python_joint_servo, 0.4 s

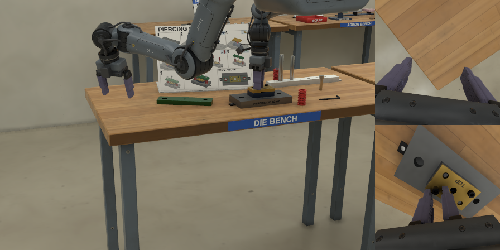R joints 61 42 -86 90 -74 -21 -75, 456 -239 75, 0 -1 -100, 49 -87 0, 20. L joints 25 -2 13 79 36 -102 72, 559 317 117, 11 -22 -97, -88 -48 1, 94. Torso joints 610. Base. Camera -956 1050 566, 78 -53 -32, -56 -83 -1
right.servo_j([1.069, 0.725, -1.504, 1.567, -1.291, -0.371, -1.309])
right.gripper.move(0.020)
left.servo_j([0.431, -0.028, 0.234, 1.383, 0.635, -1.774, 1.249])
left.gripper.move(0.094)
torso.move(0.610)
base.move(0.000, 0.000, 0.000)

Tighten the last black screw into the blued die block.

right.servo_j([1.078, 0.712, -1.515, 1.552, -1.277, -0.366, -1.400])
